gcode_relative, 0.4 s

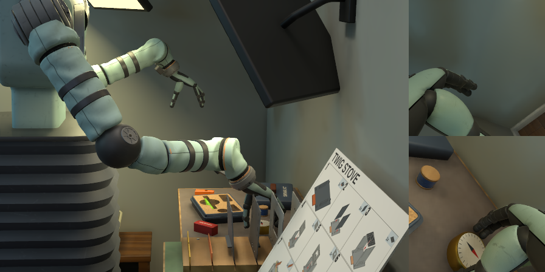R 510 -135 21, 0 0 -100, 98 18 0, 59, tips 13 4 105, 18 76 106, 3 75 105. L 352 557 188, 0 0 -100, -100 -8 0, 81, tips 13 10 103, 18 -89 104, 3 -89 105. Camera 286 -1657 568, 6 98 -21, 100 -5 1

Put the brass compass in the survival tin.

T1 G91 G1 X0.5 Y-0.5 Z-0.5 A0.0 B0.0 C0.0 S47.0
T1 M100 (thumb) 0.1 1.7 0.0
T1 M100 (index) 0.0 -5.9 -0.1
T1 M100 (middle) 0.0 -6.1 0.0
